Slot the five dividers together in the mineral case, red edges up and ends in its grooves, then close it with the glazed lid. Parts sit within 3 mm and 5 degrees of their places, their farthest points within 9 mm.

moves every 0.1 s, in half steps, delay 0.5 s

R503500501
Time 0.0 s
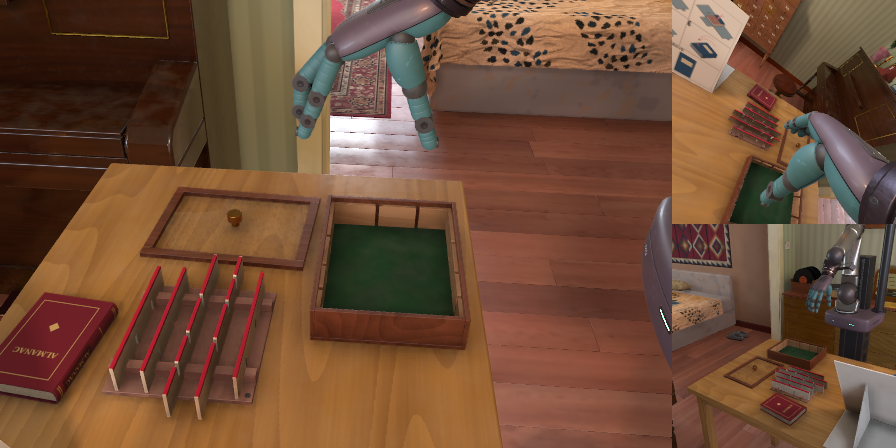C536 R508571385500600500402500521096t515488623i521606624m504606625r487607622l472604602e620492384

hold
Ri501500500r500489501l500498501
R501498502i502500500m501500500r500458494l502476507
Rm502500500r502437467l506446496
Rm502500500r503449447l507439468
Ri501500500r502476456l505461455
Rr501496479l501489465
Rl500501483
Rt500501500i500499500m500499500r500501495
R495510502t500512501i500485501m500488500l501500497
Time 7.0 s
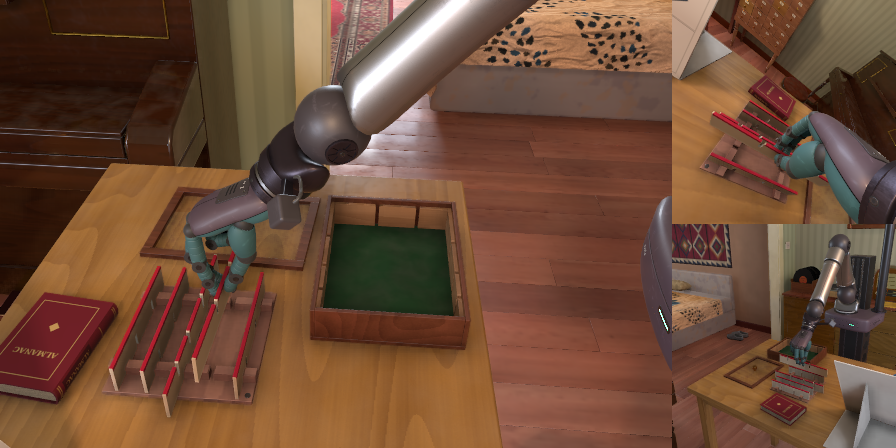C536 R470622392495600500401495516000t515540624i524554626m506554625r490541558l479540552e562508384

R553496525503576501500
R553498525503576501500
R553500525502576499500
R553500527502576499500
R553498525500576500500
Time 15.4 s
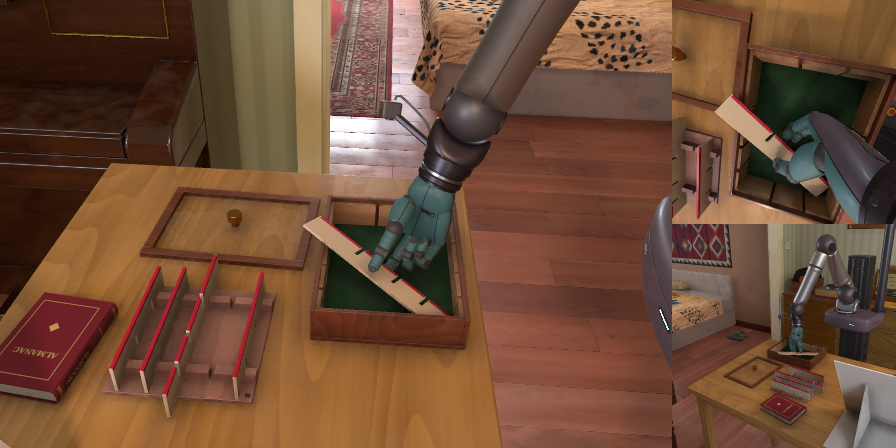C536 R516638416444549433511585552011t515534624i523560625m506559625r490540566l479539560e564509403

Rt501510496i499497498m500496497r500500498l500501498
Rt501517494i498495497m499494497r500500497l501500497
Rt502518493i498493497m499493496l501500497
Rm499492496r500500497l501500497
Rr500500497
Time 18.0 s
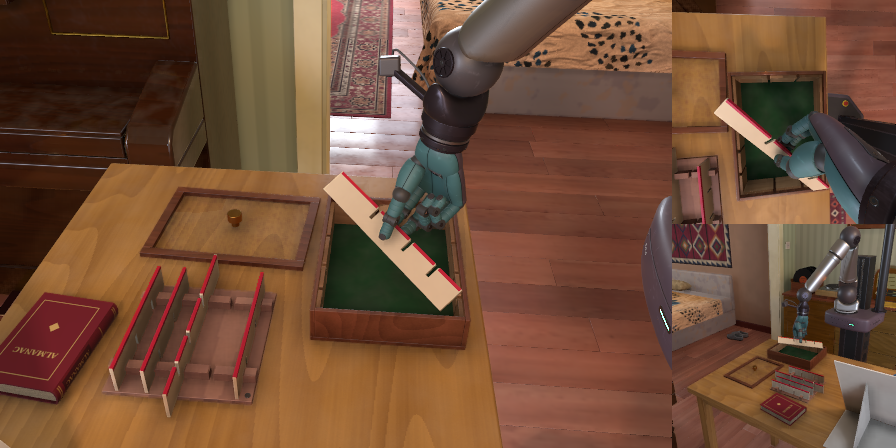C536 R520624417446574460549566557000t515539624i524554625m507554625r490542556l478542551e574501375

R517498510503544446500
R517498510498544446500
R517500510494544446500
R516500511492542451500
R513502510490536458500
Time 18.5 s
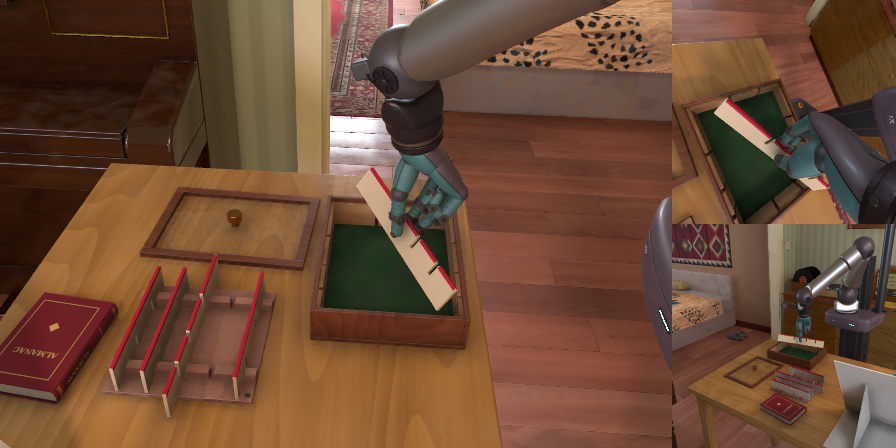C536 R524623419470594484585534541000t515539624i524554625m507554625r490542556l478542551e563513358

R511504506491528469500
R509506505493518479500
R506506504495512489500
R505504502
R504504500
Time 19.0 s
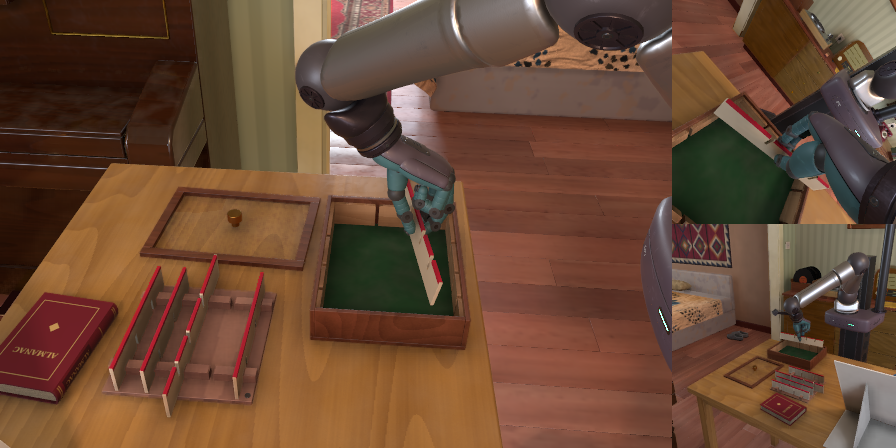C536 R529623421505599488599496510000t515539624i524554625m507554625r490542556l478542551e546529361

R503504501
hold
R501502502
R503502501t502516494r500501500
hold
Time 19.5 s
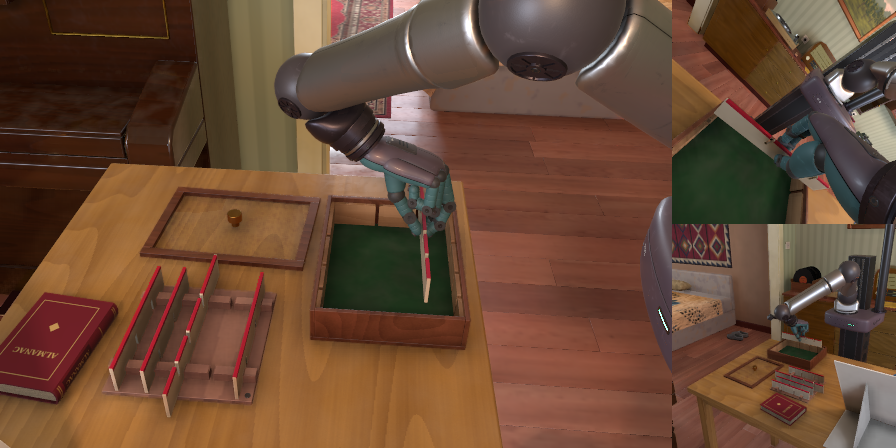C536 R531624421518597482598481496000t515539624i524554625m507554625r490542556l478542551e540536367

hold
hold
R502506504502500499500
R502514504506502499500
R502518504
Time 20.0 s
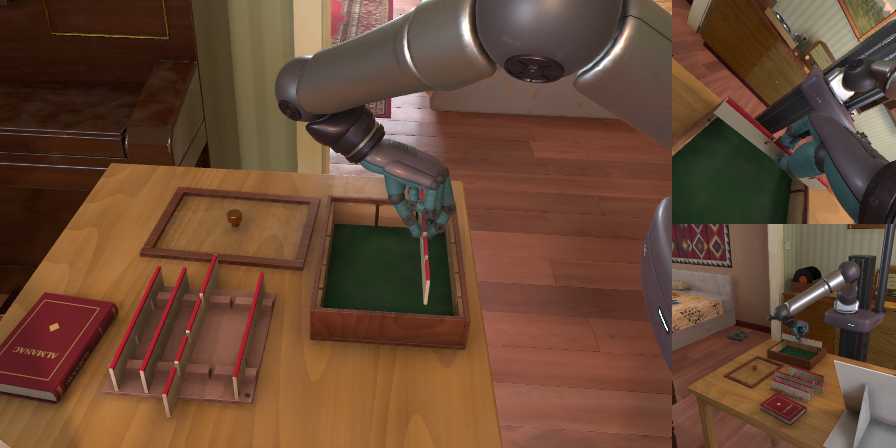C536 R531625421518597482598481496000t515539624i524554625m507554625r490542556l478542551e539537367

R503516501
R502512499502500499500
hold
R501504497
R503504497498500501500
